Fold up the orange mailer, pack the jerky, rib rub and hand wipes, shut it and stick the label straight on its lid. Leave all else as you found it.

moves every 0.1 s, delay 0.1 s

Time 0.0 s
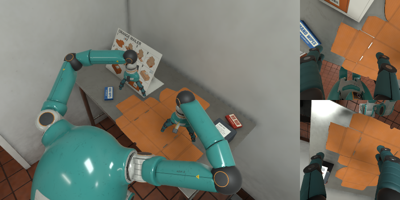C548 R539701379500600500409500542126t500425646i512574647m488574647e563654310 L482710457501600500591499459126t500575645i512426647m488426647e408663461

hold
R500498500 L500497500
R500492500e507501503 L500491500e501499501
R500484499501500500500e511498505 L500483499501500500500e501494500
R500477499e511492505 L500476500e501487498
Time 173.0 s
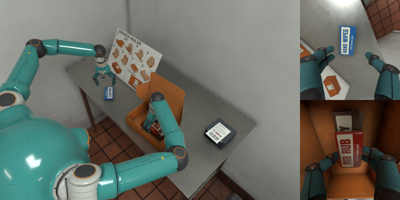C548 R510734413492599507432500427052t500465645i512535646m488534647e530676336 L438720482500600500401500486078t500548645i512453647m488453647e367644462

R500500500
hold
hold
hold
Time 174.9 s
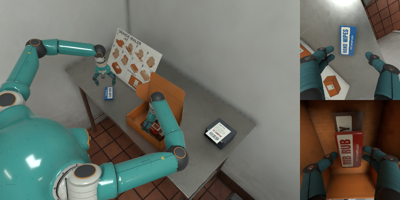C548 R510731413492599507432500427063t500459645i512540646m488540647e530674336 L438720482500600500401500486078t500548645i512453647m488453647e367644462

R498460498
R499457496500501501500
R500460492499504502500 L501502500
R502470480497511504500 L504511497500501500500
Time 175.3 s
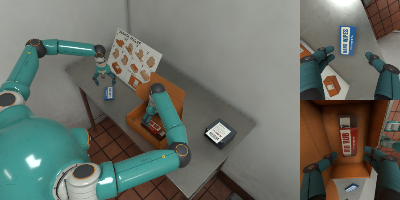C548 R509714411492599507431499428063t500459645i512540646m488540647e532666335 L438720483500600500401500486078t500548645i512453647m488453647e368644462

R505479468495517507500 L506520495500502500500
R506485461494521509500 L506523495500502500500
R507486460493522510500e509491464 L506522496501502500500
R508488464493523510500 L503521498
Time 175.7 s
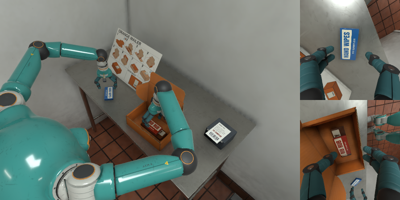C548 R511705397483598503415487450063t500459645i512540646m488540647e536662321 L441728481500600500401500489078t500548645i512453647m488453647e371649462

R510490469493523510500 L501520499
R513492476493522509500 L500520500
R516494483493522509500 L500518500
R517496486493523510500 L500511500
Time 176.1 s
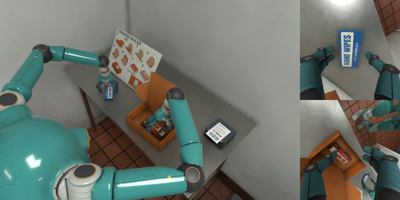C548 R516700385470595502406471483063t500459645i512540646m488540647e537660310 L441737480500600500401500490078t500548645i512453647m488453647e372654463

R518496487493523510500
R519496488494523509500
R518497488494523509500
R518496488493522509500e499494484
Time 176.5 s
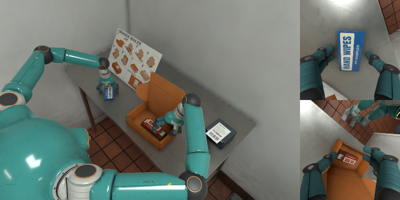C548 R523698379457590506412457520063t500459645i512540646m488540647e537659302 L441739480500600500401500490077t500548645i512453647m488453647e372654463

R518496488493522509500
R518496488494523509500
R518497487494523509500 L500501500
R518496487493523509500 Li500499500
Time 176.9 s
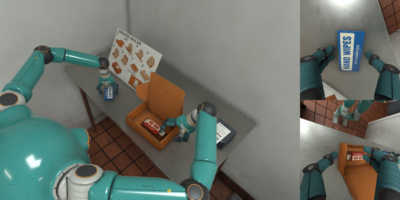C548 R531697374448585513431450552063t500459645i512540646m488540647e537657295 L441739480501600500401501490078t500548645i512453647m488453647e372654463

R517495488493523510500
R517496488494523510500
R518496488494523509500
R517496488494522509500
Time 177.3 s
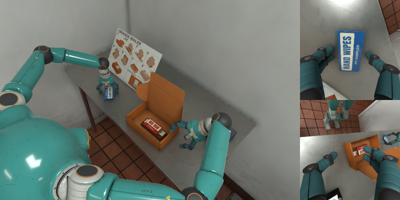C548 R539695369443578525462448577063t500459645i512540646m488540647e535656289 L441739480501600500401501490078t500548645i512453647m488453647e372654463

R516496488494521509500
R513497490495518507500
R510498493496513505500
R505499497
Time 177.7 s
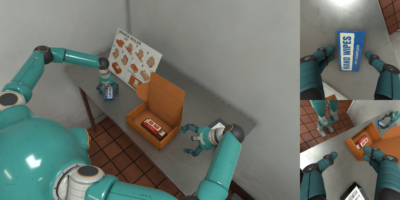C548 R545693364443574535493453588063t500459645i512540646m488540647e534654284 L441739480501600500401501490078t500548645i512453647m488453647e372654463

hold
R500500500500500500500
R500500500
Lt500496500i500504500m500504500
Lt500488500i500512500m500512500
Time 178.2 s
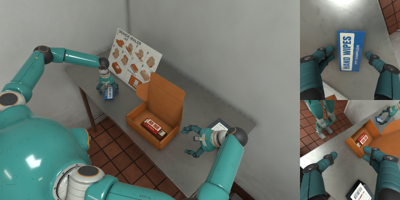C548 R546693364443574536496454589063t500459645i512540646m488540647e534654283 L441739480501600500401501490077t500547645i512453647m488453647e372654463

hold
Lt500489500i500512500m500512500
Lt500489500i500512500m500512500
Lt500493500i500508500m500507500
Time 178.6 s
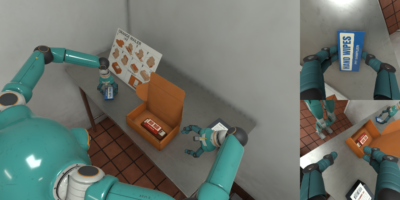C548 R546693364443574536496454589063t500459645i512540646m488540647e534654284 L441738480501600500401501490053t500535646i512465647m488465647e372654463

Lt500491498i500506499m500506499
Lt500482495i500512497m500513497
Lt500474491i500518495m500519495
Lt500476492
Lt500475492i500521495m500522495
hold
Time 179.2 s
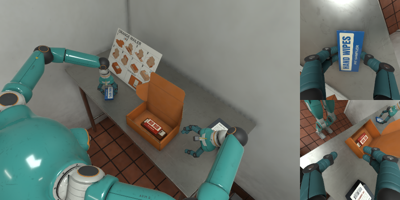C548 R546693364443574536496454589063t500459645i512540646m488540647e534654284 L441739480500600500401501490049t500532645i512466646m488466646e372654463

hold
L500494499
L502486498e501490499
L505475496e501484498
L506469491500498501500
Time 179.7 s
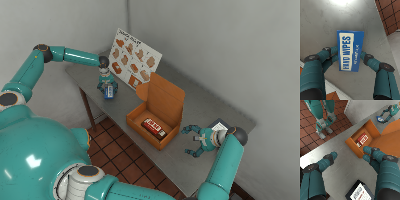C548 R546692364443574536496454588063t500459645i512540646m488540647e534654284 L442733479500600500401500490049t500532645i512466646m488466647e372650463

L510469479499494500500
L514472467499491500500
L516473459500488500500
L518474454500486500500e514481495
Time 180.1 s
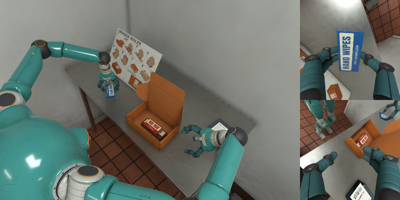C548 R546693364443574536496454589063t500459645i512540646m488540647e534654284 L448720466500600500403500477049t500532645i512466646m488466646e374643461

L519476452500485501500e519481493
L521478453500485501500e523484492
L525482455499484500500e528487491
Re500497500 L529488456499483500500e534492489
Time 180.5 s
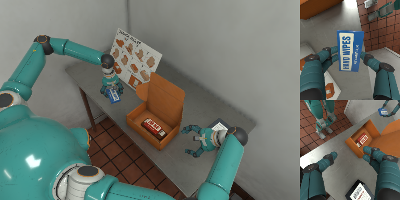C548 R546693364443574536496454589063t500459645i512540646m488540647e534654284 L457710446500600500411500455049t500532645i512466646m488466647e384636458

L535492457500483500500e540494485
L538495459500484500500e543496481
L539501461500485500500e544500479
L540501466500488499500e542502478
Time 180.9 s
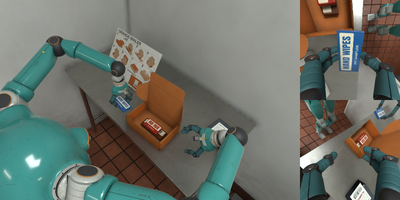C548 R546693364443574536496454589063t500459645i512540646m488540647e534653284 L473708427499600500424500435049t500532645i512466646m488466647e403634450

L541503471500492499500e541505476
L542504476500495500500e539509473
L542504480e537511471
L542505483500499499500e534512470
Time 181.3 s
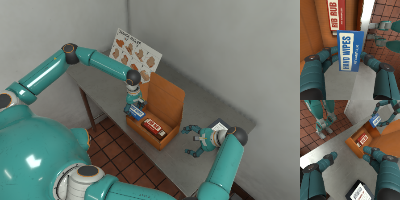C548 R546692364443574536496454588063t500459645i512540646m488540647e534653283 L491709416499600500430499428049t500532645i512466646m488466647e421638438

L540506487e532515468
L538504491e529514467
L530503494
L521504495
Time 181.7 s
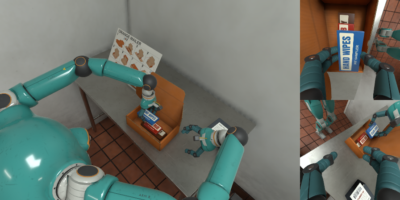C548 R546693364443574536496454589063t500459645i512540646m488540647e534653284 L507712411499600500431499428049t500532645i512466646m488466647e434644424

L511499498
L503500500
hold
hold
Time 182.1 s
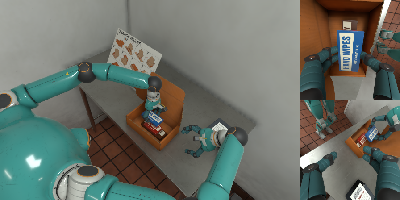C548 R546693364443574536496454589063t500459645i512540646m488540647e534653284 L510712411499600500431500428049t500532645i512466646m488466646e436646421

L501504501
L502509502500499499500
L503515503
L503520504501499500500
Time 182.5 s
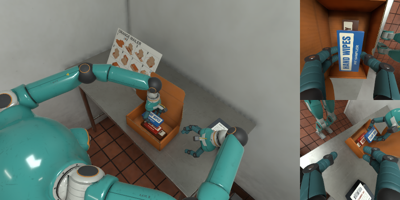C548 R546693364443574536496454589063t500459645i512540646m488540647e534653284 L511716412500600500431500427049t500532645i512466646m488466646e436648421

L502524503501499500500
L501524501
L500519500
L500513500
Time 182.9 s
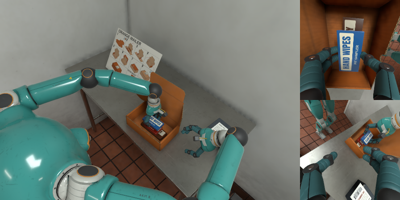C548 R546693364443574536496454589063t500459645i512540646m488540647e534653284 L511725412500600501432501427049t500532645i512466646m488466647e437654420

hold
L500502500
L500500500
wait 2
L500501500
L500504500
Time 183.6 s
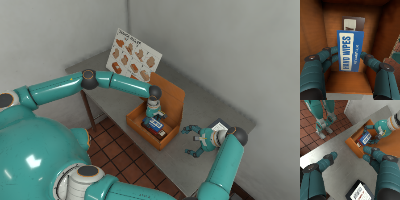C548 R546693364443574536496454589063t500459645i512540646m488540647e534653284 L511727412500600501432501427049t500532645i512466646m488466647e437655420

L500505500
L500505500
L500505500
L499505499
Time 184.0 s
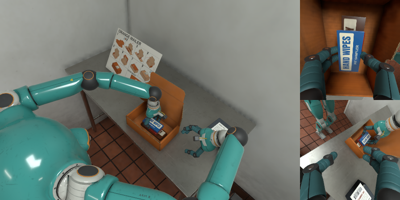C548 R546693364443574536496454589063t500459645i512540646m488540647e534653284 L511729412500600501432501427049t500532645i512466646m488466646e438657420

L500500500
hold
L500500500
hold
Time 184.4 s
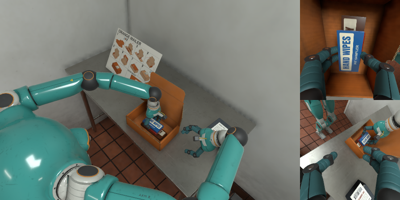C548 R546693364443574536496454589063t500459645i512540646m488540647e534653284 L511729412500600501432501427049t500532645i512466646m488466646e437657420

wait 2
Lt500483496i500515497m500516497
Lt500495499i500504499m500505499
Lt500501500i500499500m500499500
Lt500502500i500498500m500498500
Lt500503500i500497500m500497500
Lt500503500i500496500m500496500
Lt500503500
